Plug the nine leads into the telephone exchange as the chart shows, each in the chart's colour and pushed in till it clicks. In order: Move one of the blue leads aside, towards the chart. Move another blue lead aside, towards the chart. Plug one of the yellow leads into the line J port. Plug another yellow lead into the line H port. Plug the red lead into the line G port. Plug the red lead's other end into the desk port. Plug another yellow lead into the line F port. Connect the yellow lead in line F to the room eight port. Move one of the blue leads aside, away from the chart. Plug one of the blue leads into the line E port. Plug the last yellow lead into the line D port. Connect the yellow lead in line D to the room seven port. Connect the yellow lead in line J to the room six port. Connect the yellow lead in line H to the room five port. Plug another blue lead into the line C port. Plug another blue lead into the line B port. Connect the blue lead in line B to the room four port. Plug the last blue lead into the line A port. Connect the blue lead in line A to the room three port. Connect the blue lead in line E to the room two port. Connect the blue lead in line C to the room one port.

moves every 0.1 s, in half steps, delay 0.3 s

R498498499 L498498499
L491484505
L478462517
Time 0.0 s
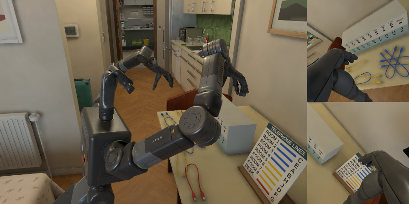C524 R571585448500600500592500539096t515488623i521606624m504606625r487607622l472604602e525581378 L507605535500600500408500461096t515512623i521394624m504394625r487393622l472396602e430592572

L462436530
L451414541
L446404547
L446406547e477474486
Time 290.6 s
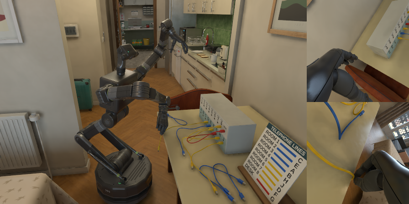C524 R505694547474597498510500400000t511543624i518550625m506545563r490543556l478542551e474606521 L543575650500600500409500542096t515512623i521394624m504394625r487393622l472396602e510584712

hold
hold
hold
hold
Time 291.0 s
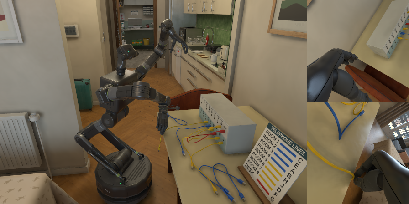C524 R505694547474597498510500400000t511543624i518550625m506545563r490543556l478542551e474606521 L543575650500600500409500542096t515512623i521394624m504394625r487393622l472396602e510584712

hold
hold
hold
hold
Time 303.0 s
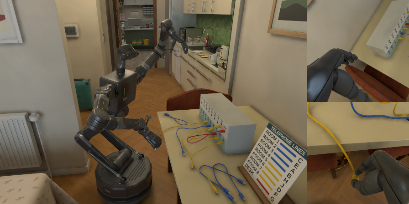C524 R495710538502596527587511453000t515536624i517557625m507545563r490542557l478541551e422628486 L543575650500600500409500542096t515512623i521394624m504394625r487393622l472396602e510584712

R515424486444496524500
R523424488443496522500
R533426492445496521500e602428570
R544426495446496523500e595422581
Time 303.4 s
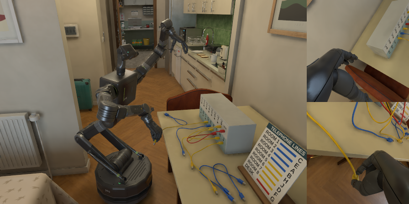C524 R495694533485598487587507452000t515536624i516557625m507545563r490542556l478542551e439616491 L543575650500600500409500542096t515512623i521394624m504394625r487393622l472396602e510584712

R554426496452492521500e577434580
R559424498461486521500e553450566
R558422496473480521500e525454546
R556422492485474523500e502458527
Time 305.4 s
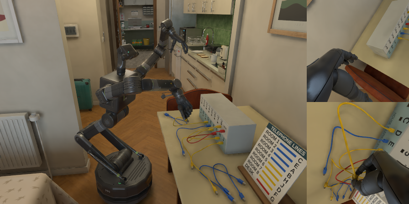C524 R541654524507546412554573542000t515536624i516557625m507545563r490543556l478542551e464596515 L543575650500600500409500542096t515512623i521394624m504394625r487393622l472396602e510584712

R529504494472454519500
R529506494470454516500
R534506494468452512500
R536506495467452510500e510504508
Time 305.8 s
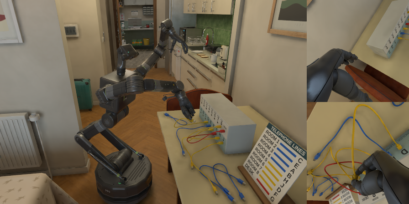C524 R550655523536531412521589540000t515536624i516557625m507545563r490543556l478542551e468596518 L543575650500600500409500542096t515512623i521394624m504394625r487393622l472396602e510584712

R541508494466454509500e510506508
R548508495468454505500e513508511
R563514497472460503500
R574514500477468500500e533540520
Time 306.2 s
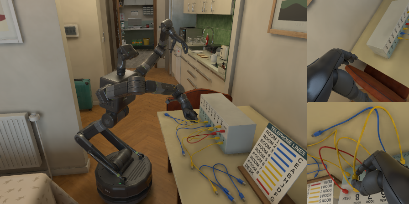C524 R558656522559517421503597524000t515536624i516557625m507545563r490543556l478542551e469597519 L543575650500600500409500542096t515512623i521394624m504394625r487393622l472396602e510584712

R562514503486482499500e531550514
R541508503495492499500e521548504
R519502500
hold
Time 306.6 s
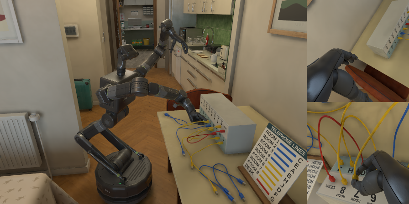C524 R573659522580504440496600502000t515536624i516557625m507545563r490543556l478542551e474602522 L543575650500600500409500542096t515512623i521394624m504394625r487393622l472396602e510584712

hold
R496498500
hold
hold
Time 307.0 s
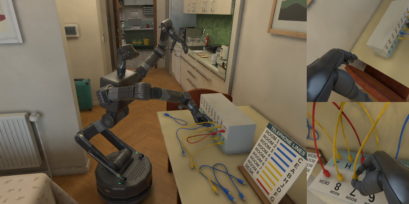C524 R579660523582502442497600499000t515536624i516557625m507545563r490543556l478542551e477608523 L543575650500600500409500542096t515512623i521394624m504394625r487393622l472396602e510584712

R496500498
R496500498
hold
hold
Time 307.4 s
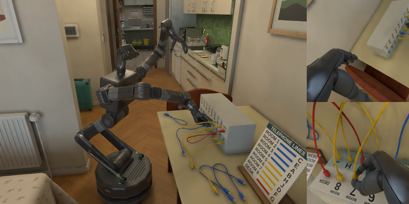C524 R579660523582502442497600499000t515536624i516557625m507545563r490543556l478542551e477608523 L543575650500600500409500542096t515512623i521394624m504394625r487393622l472396602e510585712

R501498497510498501500
R504500495518496503500
R507498496
R506498499
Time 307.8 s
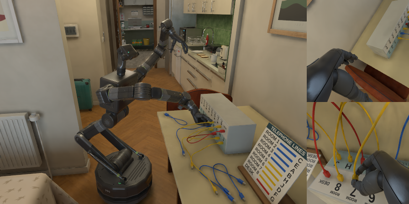C524 R579660523582504443496600502000t515536624i516557625m507545563r490543556l478542551e476608522 L543575650500600500409500542096t515512623i521394624m504394625r487393622l472396602e510585712

R508498502500500500500
R505498501
R505498501
hold
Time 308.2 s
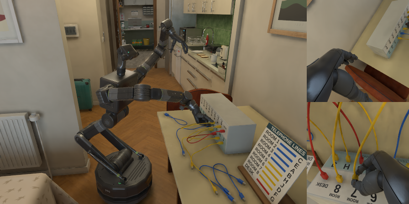C524 R580661522583508444495600507000t515536624i516557625m507545563r490543556l478542551e476609522 L543575650500600500409500542096t515512623i521394624m504394625r487393622l472396602e510584712

R500498500
hold
hold
R502496499501498502500t505535481i507466480
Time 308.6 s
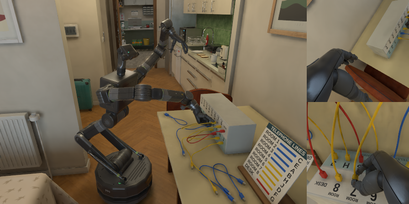C524 R582661523582508444495600507000t515536624i516557625m507545563r490543556l478542551e477610523 L543575650500600500409500542096t515512623i521394624m504394625r487393622l472396602e510585712

R506496499500498504500t505537479i508464478
R507496500500496507500t505538479
R508496502500496507500t505537480
R508494502500498507500
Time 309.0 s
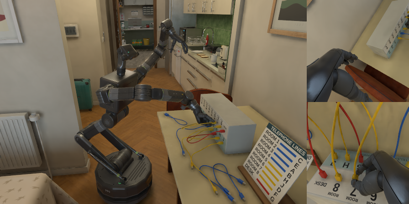C524 R582661522583510445493600507000t516537623i516557625m507545563r490543556l478542551e478610523 L543575650500600500409500542096t515512623i521394624m504394625r487393622l472396602e510585712

R508496502499498505500
R511496503500498504500
R513494502500498504500
R515494502
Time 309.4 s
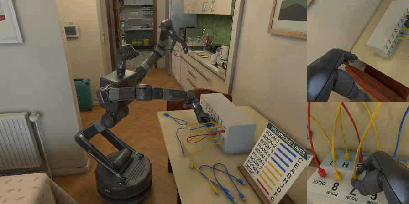C524 R584660523583514446488599507000t517537623i516557625m507545563r490543556l478542551e479611525 L543575650500600500409500542096t515512623i521394624m504394625r487393622l472396602e510585712

R518496503498498501500
Rt501536480i508463477
hold
hold
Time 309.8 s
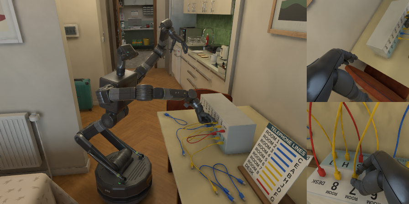C524 R585660523583516446485599507000t518537623i516557625m507545563r490543556l478542551e480611527 L542575650500600500409500542096t515512623i521394624m504394625r487393622l472396602e510585712

R500496500t500534482i507464479
R492498498t499525489i505473487
Rt500509497i502490497
R495498499t501500500i500501500
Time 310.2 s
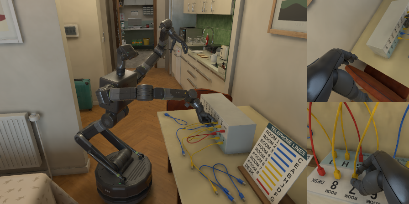C524 R585660523583516446485599506000t518537623i516557625m507545563r490543556l478542551e480612528 L542575650500600500409500542096t515512623i521394624m504394625r487393622l472396602e510585712

Rt501499500i500501500
Rt500499499i499502499
Rt500499499i499502499
Rt499495500i499506500m500500502r500499501l500499501
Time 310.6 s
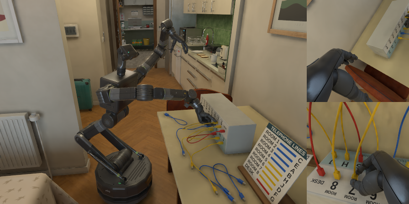C524 R585661523583516447485599506002t518535624i516558626m507545563r490543556l478542551e480611526 L543575651500600500409500542096t515512623i521394624m504394625r487393622l472396602e510585712

Rt498492500i499507500m500500504r500497503l501498503
Rt498494501m500500505r500498506l501498505
Rm500497505
Rt499500501m499498505r500500503
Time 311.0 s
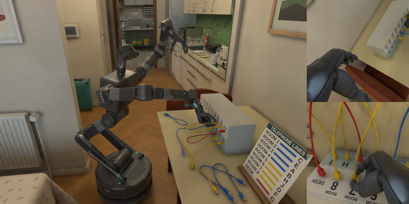C524 R584661523583516447485599506008t518531624i515563625m507545564r490542556l478541552e479611526 L543575650500600500409500542096t515512623i521394624m504394625r487393622l472396602e510584712

Rt499500500m499500505r500500502l500500502
R494496501r500500502
R483494507m500500502r500500502l500500502
R469492514m500500502r500500502
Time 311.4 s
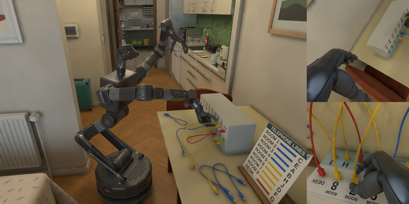C524 R584661523583516447485599506013t516527625i515567625m506543571r490540562l479539556e479611526 L543575650500600500409500542096t515512623i521394624m504394625r487393622l472396602e510584712

R444486519500498500500r500500502l500500502e474468476
R422480521500494500500r500500502e460456463
R410472509500490500500
R405474496501486502500
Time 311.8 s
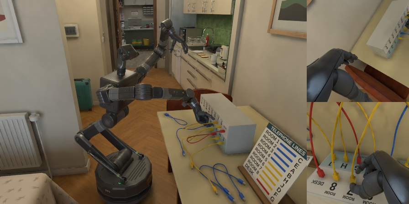C524 R580660525583516447485599506014t515527624i515567625m506543574r490540564l478539558e478609524 L543575650500600500409500542096t515512623i521394624m504394625r487393622l472396602e510584712

R404470487502486499500l501500500
R406472486500486500500
R421476489500488500500
R442482492500490500500e446486472
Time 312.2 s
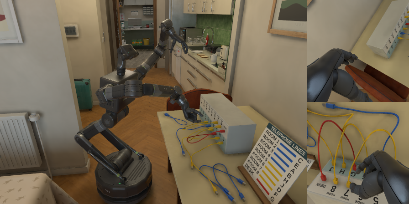C524 R561654527587516454485599505014t515527624i515567625m506543574r490540566l478539560e465600513 L543575650500600500409500542096t515512623i521394624m504394625r487393622l472396602e510584712

R467490496
hold
hold
hold
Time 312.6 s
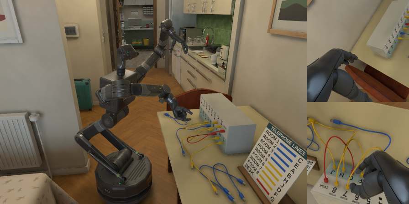C524 R546650525591515462485599504014t515527624i515567625m506543574r490540566l479539560e449596503 L543575650500600500409500542096t515512623i521394624m504394625r487393622l472396602e510585712

hold
hold
R497496499
hold
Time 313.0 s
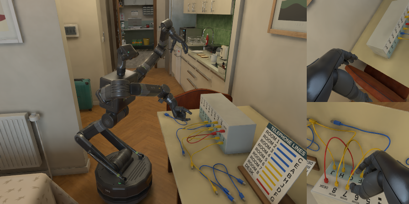C524 R546650525591516461485599504014t515527624i515567625m506543574r490540566l479539560e449596503 L543575650500600500409500542096t515512623i521394624m504394625r487393622l472396602e510585712

R497496499
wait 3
B503498500
B513492500
B526483501
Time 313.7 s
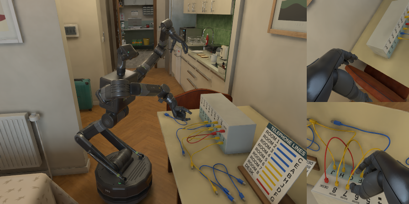C524 R546650525591516461485599504014t515527624i515567625m506543574r490540566l479539560e448595503 L543575650500600500409500542096t515512623i521394624m504394625r487393622l472396602e510585712

B538475501
B545470501
B545470501
B540474502
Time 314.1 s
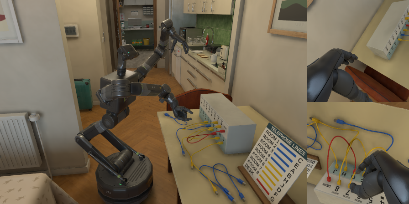C524 R548649521591515461485599503014t515527624i515567625m506543574r490540566l479539560e452596497 L545575647500600499409501541096t515512623i521394624m504394625r487393622l472396602e513584707

B530481501
B518489501
R493492508
hold
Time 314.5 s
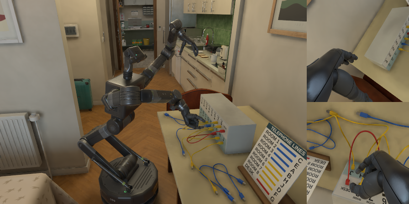C524 R564651498591516462484599504014t515527624i515567625m506543574r490540566l479539560e466595475 L560576623499600501409499541096t515512623i521394624m504394625r487393622l472396602e527585685

hold
hold
hold
hold
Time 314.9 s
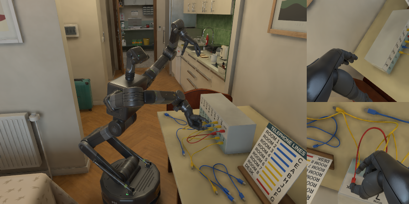C524 R564649497591515462485599504014t515527624i515567625m506543574r490540566l479539560e467595474 L560575622500600500409500541096t515512623i521394624m504394625r487393622l472396602e528585684

hold
hold
hold
hold
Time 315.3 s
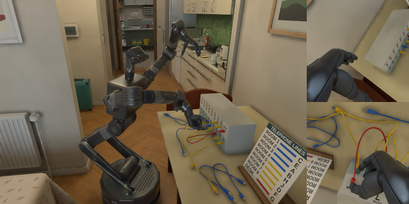C524 R565650497591516462484599504014t515527624i515567625m506543574r490540566l479539560e468596474 L561576622500600500409500541096t515512623i521394624m504394625r487393622l472396602e528585684

R499488487510510497500
R499476470522522494500
R499462454532534491500
R498458445538542490500
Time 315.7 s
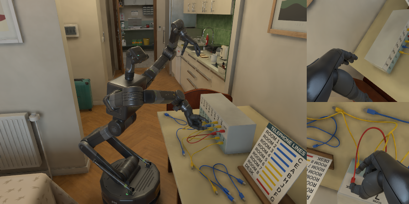C524 R565650497591516461485599504014t515527624i515567625m506543574r490540566l479539560e467596474 L561575622500600500409500541096t515512623i521394624m504394625r487393622l472396602e528585684

R498470441541546488500
R498490441540548486500
R500502440540546486500e494516490
R500508440540546486500e491516489
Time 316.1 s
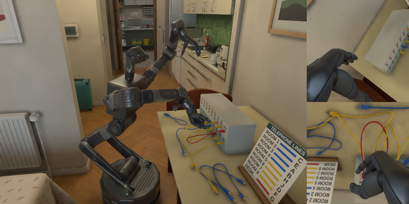C524 R565643488581520446494596527014t515527624i515567625m506543574r490540566l479539560e464596472 L561575622500600500409500541096t515512623i521394624m504394625r487393622l472396602e528585684

R499518438539548484500e493520488
R497528439538548485500
R499532438538548485500
R499536438539548484500
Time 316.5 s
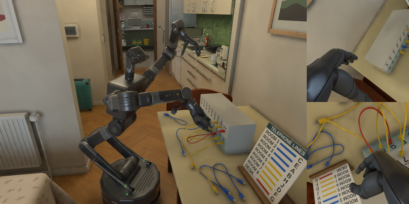C524 R564644474561533428518583553014t515527624i515567625m506543574r490540566l479539560e462600469 L561575622500600500409500541096t515512623i521394624m504394625r487393622l472396602e528585684

R499532438537548483500
R498526437537548483500
R499520438536548482500
R496518438536548482500e499520494
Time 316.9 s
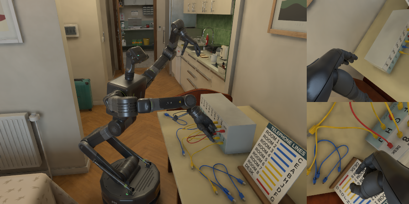C524 R563651461538549422547562563014t515527624i515567625m506543574r490540566l479539560e461606466 L561575622500600500409500541096t515512623i521394624m504394625r487393622l472396602e528585684

R497520435533548481500e500516496
R497526435533550481500
R497534435535550480500
R497536435534550478500
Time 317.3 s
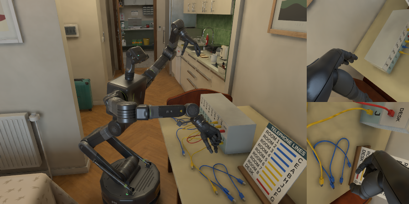C524 R562658446516569429579535551014t515527624i515567625m506543574r490540566l479539560e460612464 L561575622500600500409500541096t515512623i521394624m504394625r487393622l472396602e528584684

R492542435530548480500
R493540440528544481500
R494532455520534483500
R497522471512522488500
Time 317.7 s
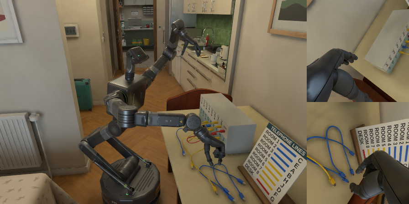C524 R562666433504582443595514527014t515527624i515567625m506543574r490540566l479539560e461617464 L561575622500600500409500541096t515512623i521394624m504394625r487393622l472396602e528585684

R498508485506512494500
hold
hold
hold
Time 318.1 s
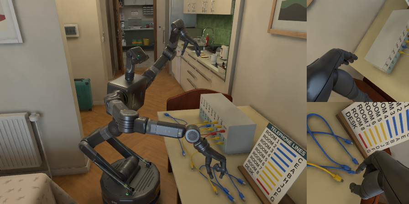C524 R561674423501591458600500502014t515527624i515567625m506543574r490540566l479539560e462623463 L561575622500600500409500541096t515512623i521394624m504394625r487393622l472396602e528585684

hold
hold
R499498503
hold
R499496503
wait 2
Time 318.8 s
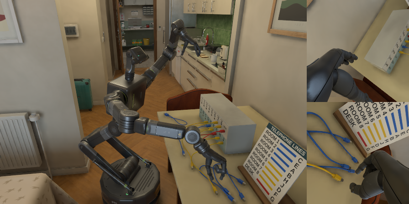C524 R561674423501591458600500501014t515527624i515567625m506543574r490540566l479539560e462623463 L561575622500600500409500541096t515512623i521394624m504394625r487393622l472396602e528585684

R498510504490498499500t500502500i500499500e496494500
R497524506478494499500t500503500i501498500
R495532507468492498500t501511498i502490498m500500498r500500498l500500498
R495540507464492498500t500501500i500498500m500501500r499500500l500499500
R496542509466492497500t500507498i500493498m500500499r500500499l500500499
R496544509468492498500t499496501i499503501m500500501r500500501l500500501
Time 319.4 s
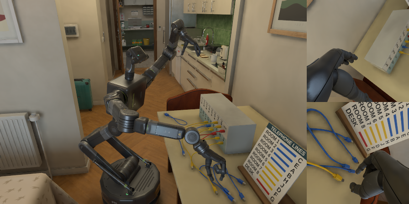C524 R561676423502587451600500503012t515528624i515567625m506543574r490540566l479539560e461622463 L561575622500600500409500541096t515512623i521394624m504394625r487393622l472396602e528584684

R496538505476492498500t500503499i500497499
R497532502483494498500t500509498i501492498m500500497r500501498l500501498
R498522501490498499500t499497501i499503501m500500501r500500501l500500501
R499514503496500500500r500500501
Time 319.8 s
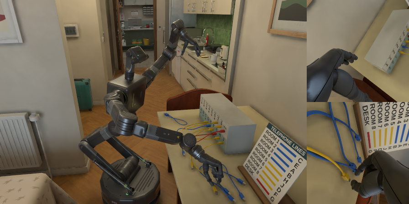C524 R560686424507571430600500510005t515533623i516561624m506543573r490540565l479539559e459627462 L561575622500600500409500541096t515512623i521394624m504394625r487393622l472396602e528584684

R498510501498500501500t501492502i499507502l500500501
Rt501496501i500503501
Rt501499500i500501500l501500500
Rt500505500i500496500
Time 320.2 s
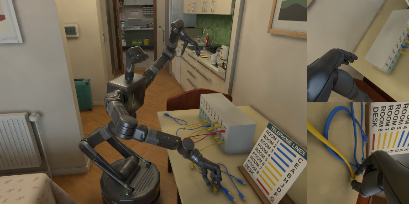C524 R560691425509566425599500512006t514532624i515562625m506543574r490540566l478539560e459630462 L560575622500600500409500541096t515512623i521394624m504394625r487393622l472396602e528584684

Rt500507500i500494500
hold
Rt500505500i501494500
Rt500505500i501494500
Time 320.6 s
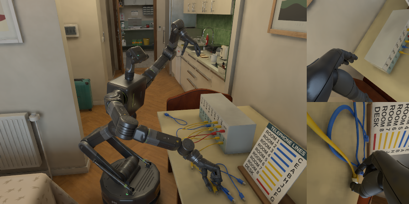C524 R560691424509566425599500512009t515530625i515564626m506543575r490540566l479539560e459630462 L561575622500600500409500541096t515512623i521394624m504394625r487393622l472396602e528584684

Rt501511497i502489497m500500499r500500499l500500499
Rt502522492i504478491m500500497r500500497l500500497
Rt503531486i506470485
Rm500500497r500500497l501500497
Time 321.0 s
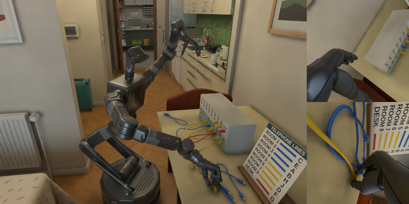C524 R560691424509566425599500512001t515535625i516559627m506543575r490540566l479539560e459630462 L561575622500600500409500541096t515512623i521394624m504394625r487393622l472396602e528584684

R498502501t504529487m500500497r500500497l501501497
Rm500500497r500500497
Ri506471486m500500497r500500497l500500498
Rm500500497r500500497l500500498
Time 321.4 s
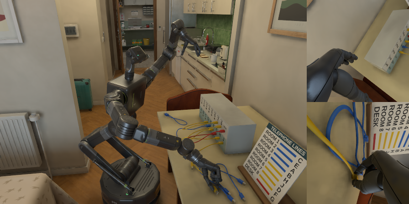C524 R560691424509566425599500512000t512538624i516558626m506543571r490540563l479539556e459630462 L561575622500600500409500541096t515512623i521394624m504394625r487393622l472396602e528584684

R498492501t507530486i506470485m500500497l500500498
R499468505t507531486i506469485m500500497r500501498l500501498
R498440513m500500497r500501498e492464498
R497406518498498501500i506468484l500501499
